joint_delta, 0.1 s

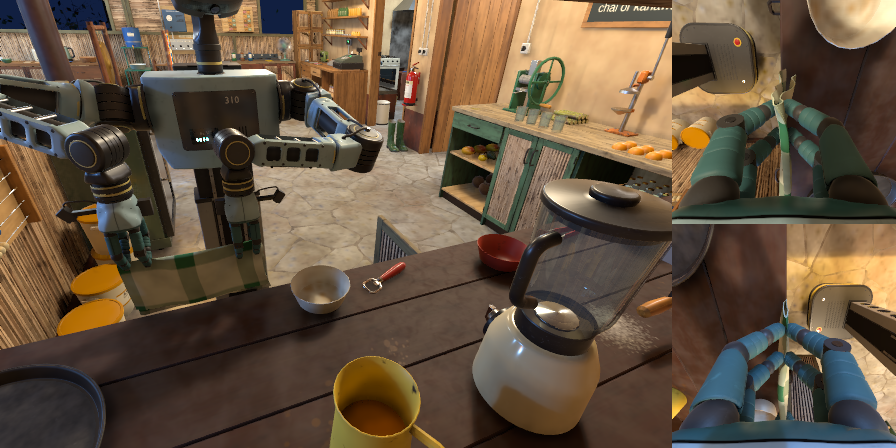R joints 122 57 -125 124 -82 73 61, 402 -209 1004, 3 0 -100, -100 0 -3, 0, tips 19 -6 132, 19 9 132, -19 6 132, -19 -8 132. L joints 74 19 -78 105 -106 100 83, 402 1 983, 4 0 -100, 100 0 4, 0, tips 19 5 132, 19 -9 132, -19 -6 133, -19 8 133. Torso joints 738. Camera 1038 -49 1400, -80 33 -50, 37 93 2

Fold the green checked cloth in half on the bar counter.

R461485486483531504484500t500533476i500456462m500457461r500544461 L474501479486545485498500t500468476i500545463m500546458r500455460
